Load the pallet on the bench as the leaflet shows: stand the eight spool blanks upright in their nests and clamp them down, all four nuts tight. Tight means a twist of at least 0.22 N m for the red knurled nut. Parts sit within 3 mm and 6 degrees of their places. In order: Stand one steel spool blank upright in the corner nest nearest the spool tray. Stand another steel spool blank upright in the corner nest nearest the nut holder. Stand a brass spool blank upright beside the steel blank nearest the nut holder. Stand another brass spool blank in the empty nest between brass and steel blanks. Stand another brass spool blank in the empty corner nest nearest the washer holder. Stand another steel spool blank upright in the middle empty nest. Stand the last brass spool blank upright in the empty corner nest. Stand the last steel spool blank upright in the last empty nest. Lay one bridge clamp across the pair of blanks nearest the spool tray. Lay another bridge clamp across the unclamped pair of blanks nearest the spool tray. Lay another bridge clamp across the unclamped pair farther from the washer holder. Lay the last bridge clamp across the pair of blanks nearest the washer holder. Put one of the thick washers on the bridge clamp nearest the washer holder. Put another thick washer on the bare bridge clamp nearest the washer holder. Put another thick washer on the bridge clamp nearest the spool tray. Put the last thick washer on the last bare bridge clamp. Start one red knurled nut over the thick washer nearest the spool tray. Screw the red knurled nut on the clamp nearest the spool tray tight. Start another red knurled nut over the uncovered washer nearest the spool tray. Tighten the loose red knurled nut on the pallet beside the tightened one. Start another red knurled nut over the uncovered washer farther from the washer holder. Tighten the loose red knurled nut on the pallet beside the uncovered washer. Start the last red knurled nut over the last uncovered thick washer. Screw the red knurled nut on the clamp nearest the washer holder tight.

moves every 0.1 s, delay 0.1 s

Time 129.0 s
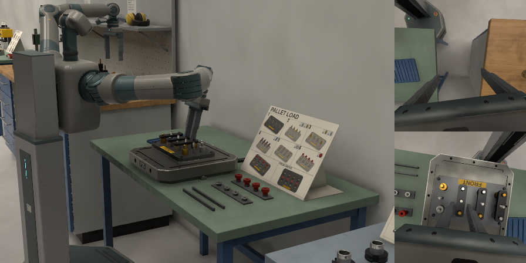C514 R492643796479597490453500588042e490576720 L384583994500600500437500578128e308523957

R562506532503502494500e518485534
R562510532504502493505e518487537
R563514531503502493500
R563517531503502493500
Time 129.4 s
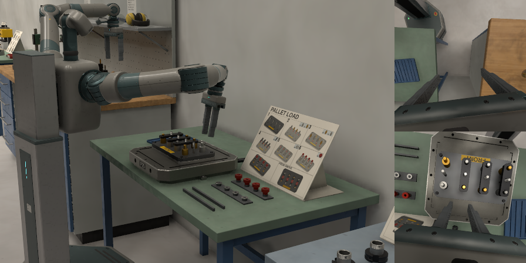C514 R512644806484598493455500589047e496571730 L384583994500600500437500578128e307523957

R562520531503502493500
R561523531504502492500e516501539
R559528530504502492500
R556533528504502492500
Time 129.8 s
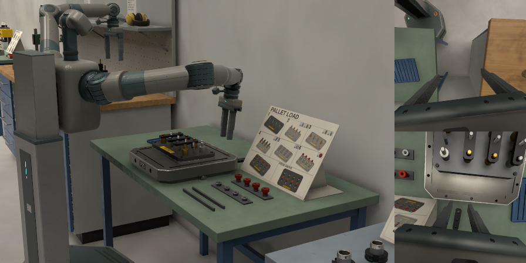C514 R532650815490599496457500590047e502570742 L384583994500600500437500578128e307523957

R547542523503502493500
R537547518503501493500
R523539511
R512525505
